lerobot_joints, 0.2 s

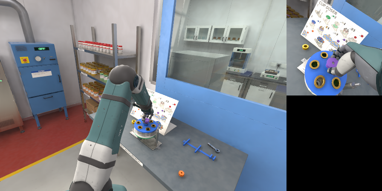R joints 32 32 103 6 23, 600 -300 171, 19 16 -97, 64 -77 0, 35, tips 12 21 124, 22 70 126, 3 72 125. Torso joints 718. Base. Camera -208 -69 729, 89 -22 -40, -22 -97 5
{"j1.pos": 31.6, "j2.pos": 31.5, "j3.pos": 103.0, "j4.pos": 5.9, "j5.pos": 23.3, "grip.pos": 37, "thumb_x.pos": 11.5, "thumb_y.pos": 21.1, "thumb_z.pos": 123.9, "index_x.pos": 22.5, "index_y.pos": 70.5, "index_z.pos": 125.7, "middle_x.pos": 3.4, "middle_y.pos": 72.5, "middle_z.pos": 124.6, "t1.pos": 717.8, "forward.pos": 0.0, "left.pos": 0.0, "turn_left.pos": 0.0}

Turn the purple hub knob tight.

{"j1.pos": 32.1, "j2.pos": 31.2, "j3.pos": 104.3, "j4.pos": 4.1, "j5.pos": 26.6, "grip.pos": 22, "thumb_x.pos": 24.4, "thumb_y.pos": 61.9, "thumb_z.pos": 107.0, "index_x.pos": 19.9, "index_y.pos": 44.2, "index_z.pos": 116.2, "middle_x.pos": 4.1, "middle_y.pos": 56.6, "middle_z.pos": 120.1, "t1.pos": 717.8, "forward.pos": 0.0, "left.pos": 0.0, "turn_left.pos": 0.0}
